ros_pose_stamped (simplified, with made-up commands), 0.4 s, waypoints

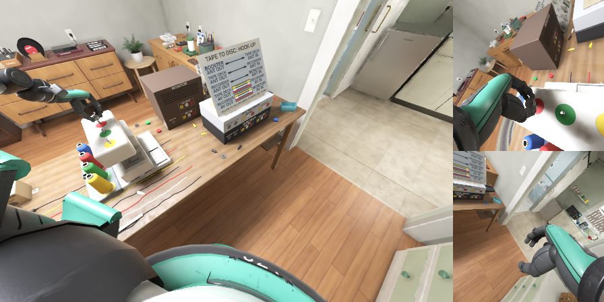R 314 -398 544, 14 0 -99, 99 0 14, 44, tips 16 17 125, 24 76 125, 6 76 125, -10 40 66, -21 39 59. L 373 689 278, 3 3 -100, -98 -18 -4, 17, tips 14 -29 124, 24 -58 125, 6 -63 125, -10 -43 56, -22 -41 51. Base. Head 20 48. Camera 93 27 645, 59 23 -77, 34 -94 -2
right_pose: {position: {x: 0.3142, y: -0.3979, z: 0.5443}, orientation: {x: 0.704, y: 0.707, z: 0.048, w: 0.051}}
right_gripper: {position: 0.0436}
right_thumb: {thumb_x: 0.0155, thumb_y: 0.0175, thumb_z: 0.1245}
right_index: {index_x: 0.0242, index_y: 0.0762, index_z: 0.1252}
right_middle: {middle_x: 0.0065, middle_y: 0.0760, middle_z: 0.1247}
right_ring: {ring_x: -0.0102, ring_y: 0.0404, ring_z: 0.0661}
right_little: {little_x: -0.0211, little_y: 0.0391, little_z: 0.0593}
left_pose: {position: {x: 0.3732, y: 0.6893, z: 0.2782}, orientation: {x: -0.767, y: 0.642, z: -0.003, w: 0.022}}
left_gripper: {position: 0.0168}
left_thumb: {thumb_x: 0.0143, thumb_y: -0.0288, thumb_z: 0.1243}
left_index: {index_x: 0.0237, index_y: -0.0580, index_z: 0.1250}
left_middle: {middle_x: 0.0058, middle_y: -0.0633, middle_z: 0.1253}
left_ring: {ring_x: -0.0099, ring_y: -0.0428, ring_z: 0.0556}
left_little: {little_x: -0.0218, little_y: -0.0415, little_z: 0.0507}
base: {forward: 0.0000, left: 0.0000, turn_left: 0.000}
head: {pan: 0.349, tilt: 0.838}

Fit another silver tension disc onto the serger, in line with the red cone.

right_gripper: {position: 0.0440}
right_thumb: {thumb_x: 0.0155, thumb_y: 0.0173, thumb_z: 0.1245}
right_index: {index_x: 0.0242, index_y: 0.0763, index_z: 0.1252}
right_middle: {middle_x: 0.0064, middle_y: 0.0755, middle_z: 0.1247}
right_ring: {ring_x: -0.0103, ring_y: 0.0405, ring_z: 0.0654}
right_little: {little_x: -0.0206, little_y: 0.0389, little_z: 0.0591}
left_pose: {position: {x: 0.3733, y: 0.6897, z: 0.2719}, orientation: {x: -0.766, y: 0.642, z: 0.001, w: 0.028}}
left_gripper: {position: 0.0019}
left_thumb: {thumb_x: 0.0147, thumb_y: -0.0393, thumb_z: 0.1216}
left_index: {index_x: 0.0228, index_y: -0.0545, index_z: 0.1240}
left_middle: {middle_x: 0.0057, middle_y: -0.0563, middle_z: 0.1225}
left_ring: {ring_x: -0.0101, ring_y: -0.0426, ring_z: 0.0557}
left_little: {little_x: -0.0214, little_y: -0.0415, little_z: 0.0508}
